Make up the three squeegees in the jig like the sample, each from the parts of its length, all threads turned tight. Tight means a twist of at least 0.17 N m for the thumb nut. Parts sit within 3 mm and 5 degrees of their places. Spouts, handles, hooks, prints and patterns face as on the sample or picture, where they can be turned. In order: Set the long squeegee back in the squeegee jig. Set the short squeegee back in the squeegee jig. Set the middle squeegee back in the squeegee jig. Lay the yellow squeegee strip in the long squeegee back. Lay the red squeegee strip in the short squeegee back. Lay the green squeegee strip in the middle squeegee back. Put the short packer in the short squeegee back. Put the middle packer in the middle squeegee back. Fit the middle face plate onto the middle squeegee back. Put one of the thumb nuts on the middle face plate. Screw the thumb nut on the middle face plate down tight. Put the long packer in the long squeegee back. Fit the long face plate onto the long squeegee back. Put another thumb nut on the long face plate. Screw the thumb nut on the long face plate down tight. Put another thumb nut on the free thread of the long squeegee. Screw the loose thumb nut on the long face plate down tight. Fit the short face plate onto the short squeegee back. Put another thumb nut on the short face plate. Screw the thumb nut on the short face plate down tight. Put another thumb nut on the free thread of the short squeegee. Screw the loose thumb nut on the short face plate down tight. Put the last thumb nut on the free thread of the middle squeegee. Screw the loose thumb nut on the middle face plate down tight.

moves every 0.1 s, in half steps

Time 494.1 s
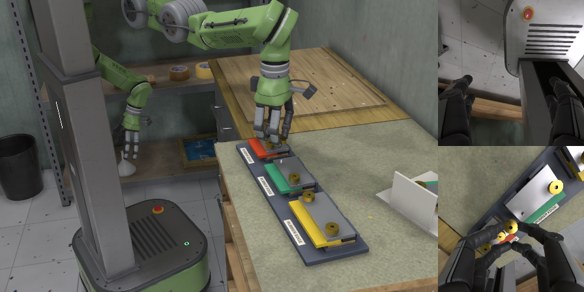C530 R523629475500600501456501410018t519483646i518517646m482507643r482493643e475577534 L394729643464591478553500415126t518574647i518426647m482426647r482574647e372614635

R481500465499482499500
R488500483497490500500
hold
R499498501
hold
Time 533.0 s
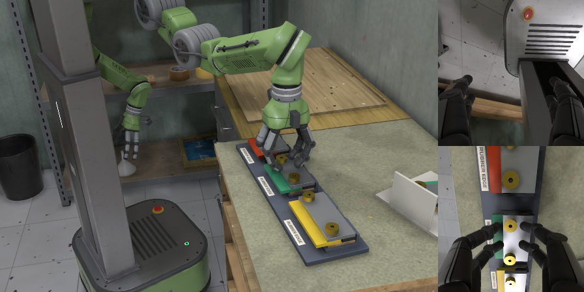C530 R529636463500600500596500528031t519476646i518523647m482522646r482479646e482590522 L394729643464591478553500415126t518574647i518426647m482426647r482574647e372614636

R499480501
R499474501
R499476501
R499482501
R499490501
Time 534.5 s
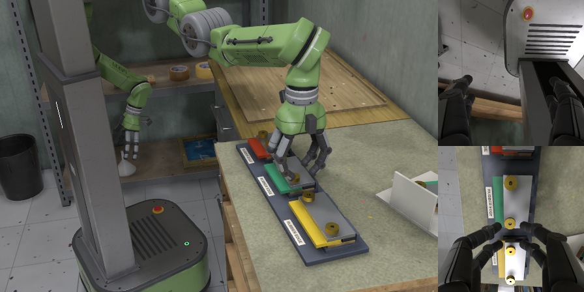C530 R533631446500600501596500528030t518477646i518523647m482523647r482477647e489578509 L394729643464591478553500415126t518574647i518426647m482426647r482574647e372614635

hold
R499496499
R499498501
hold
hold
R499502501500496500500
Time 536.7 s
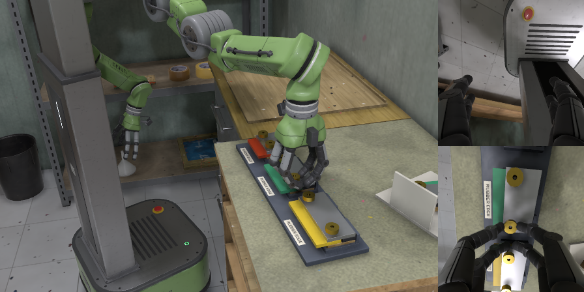C530 R533637445500600500594500535018t518483646i518516646m482509643r482491643e489579508 L394729643464591478553500415126t518574647i518426647m482426647r482574647e372614635

R497496503500502500500i500465479m500476485r500524485
Rt500527486i500463479m500475485r500525485
R499496501500506500500
R497496500499512499500
R496496502499520499500
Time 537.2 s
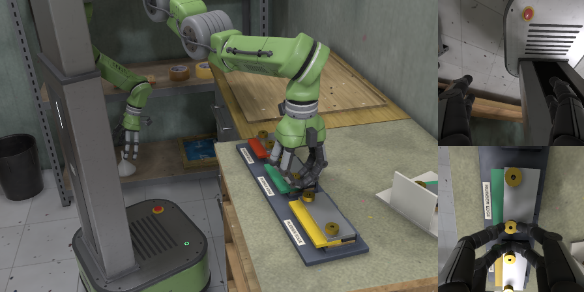C530 R533637445500600500595500530016t518484645i518516646m482505642r482495642e489579508 L394729643464591478553500415126t518574647i518426647m482426647r482574647e372614635

R494496500500526500500
R494496500500530500500
R494498500500530500500
R496498502500526500500
R496496502500520500500
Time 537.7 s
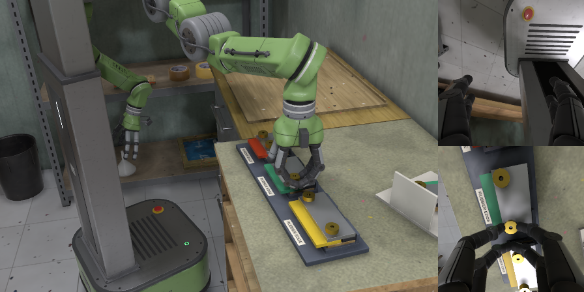C530 R532637445500600500600500508016t517484645i518516646m482505642r482495642e488580509 L394729643464591478553500415126t518574647i518426647m482426647r482574647e372614635

R496496502500512500500
hold
hold
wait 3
Rt502526487i499462478
Ri499462478
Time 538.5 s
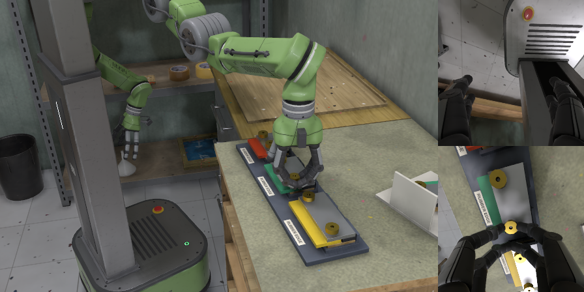C530 R532637445500600500600500503016t517484645i518516646m482505642r482495642e488581509 L394729643464591478553500415126t518574647i518426647m482426647r482574647e372614635

Ri499462478
Ri498462478
Rt501520491i499470485m500481489r500520489
Rt500507498i499489497m500493497r500507497
Rt500499500i500501500m500501500r500499500
Rt500499500
R497496503t500498500i500501500m500501500r500499500
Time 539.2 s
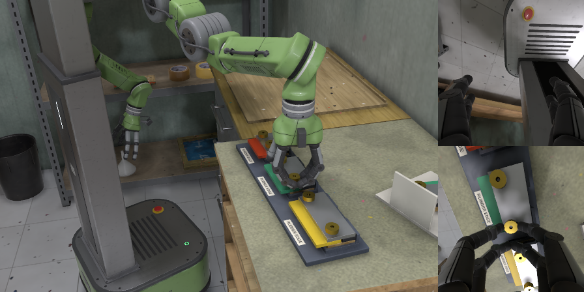C530 R532636445500600500600500503021t517482646i518519647m482507642r482493643e488581509 L394729643464591478553500415126t518574647i518426647m482426647r482574647e372614635

Ri500501500m500502500r500498500
R499498501t500496500i500503500m500507501r500493501
Rt501495500i500504499m500511502r500489502
Rt501497500m500512503r500488503
Ri500502500m500509503r500491503
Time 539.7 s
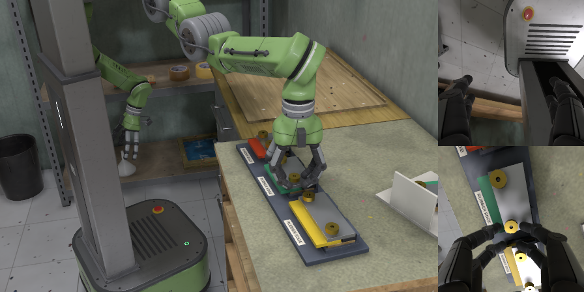C530 R532636445500600500600500502029t518477646i518522646m482518645r482482645e488580508 L394729643464591478553500415126t518574647i518426647m482426647r482574647e372614635

Rm500506502r500494502
R499494501r500496501
R499488501
R499480501m500502500
R497474503
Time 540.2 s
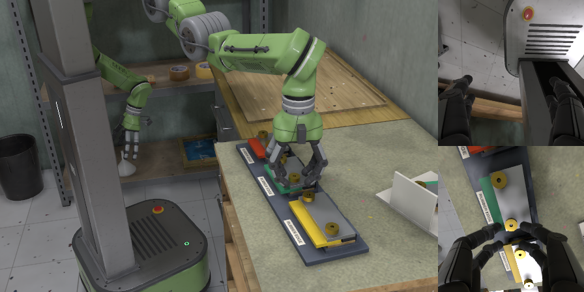C530 R532634445500600500600500502030t518477646i518523646m482522646r482477646e488580508 L394729643464591478553500415126t518574647i518426647m482426647r482574647e372614635

R497474503
R499482501
R499490501
hold
hold
hold
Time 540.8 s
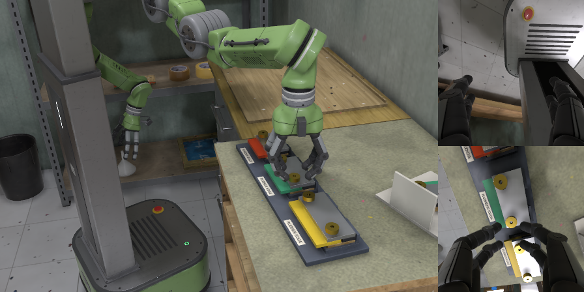C530 R532631445500600500600500502030t518477646i518523646m482523646r482477646e488579508 L394729643464591478553500415126t518574647i518426647m482426647r482574647e372614635

hold
hold
R500500503
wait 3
R495492509t500493500i500506500m500506500r500493500
R488482519t500490500i500510500m500510500r500490500
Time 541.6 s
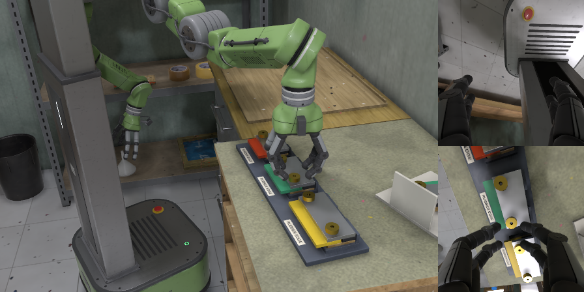C530 R531630446500600500600500502035t518474646i518525647m482525646r482475646e488579509 L394729643464591478553500415126t518574647i518426647m482426647r482574647e372614635

R473466540
R458450559e469512545 Le500500500
R447446576e459500558 Le501500499
R441450582e453486566 Le500500500
R448464572e459478560 Le500500500
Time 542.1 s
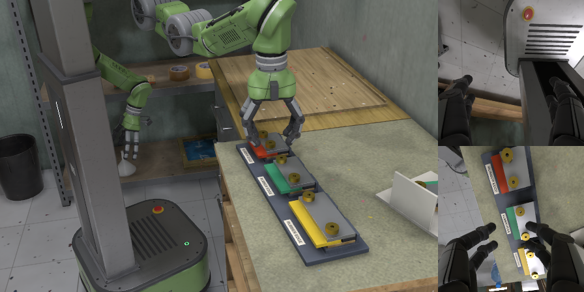C530 R520619463501600499600499502050t518467646i518533647m482533646r482467646e479581522 L394729643464591478553500415126t518574647i518426647m482426647r482574647e372614635

R460478556e466476547 Le500500500
R477490533e481482529
R489496517e490488513
R494498506e497492503
Re499494501 Le501500501
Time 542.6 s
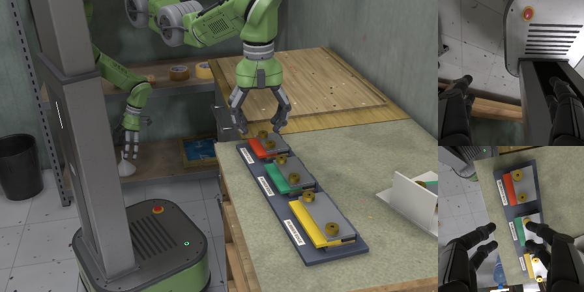C530 R515617469500600500600500502050t518467646i518533647m482533646r482467646e474578529 L394729643464591478553500415126t518574647i518426647m482426647r482574647e372613636

hold
hold
hold
hold
hold
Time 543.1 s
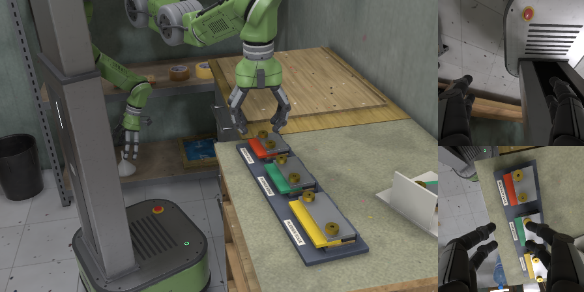C530 R515617469500600500600500502050t518467646i518533647m482533646r482467646e474578529 L394729643464591478553500415126t518574647i518426647m482426647r482574647e372613636

hold
hold
hold
hold
hold
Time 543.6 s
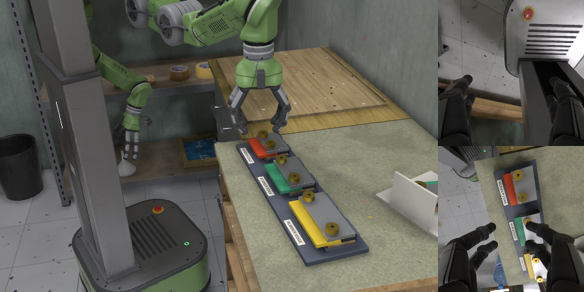C530 R515617469500600500600500502050t518467646i518533647m482533646r482467646e474578529 L394729643464591478553500415126t518574647i518426647m482426647r482574647e372613636

done
